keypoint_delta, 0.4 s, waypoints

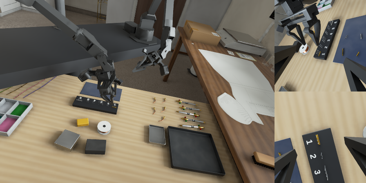R -8 479 520, 31 95 -6, -7 -4 -100, 66. L 84 404 664, -68 42 -60, -13 74 66, 66. Camera 558, 13 63 77, 98 -21 0

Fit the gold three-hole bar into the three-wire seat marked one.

R483472461516496489504496499 L500500499500501500499500500
